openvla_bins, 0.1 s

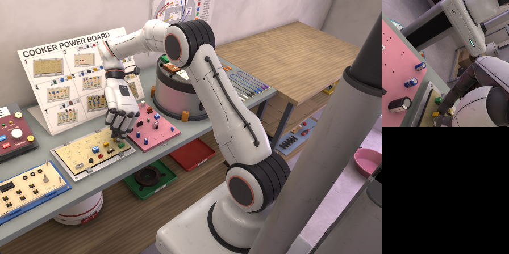R -259 29 1079, -38 86 35, 65 51 -56, 0, tips 22 55 176, 24 78 178, 9 64 89, -15 61 79, -31 59 72. Base. Camera 780, 15 -76 -64

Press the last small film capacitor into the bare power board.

128 128 129 128 128 128 0 128 128 128 128 128 128 128 128 128 128 128 128 128 128 128 128 128 128
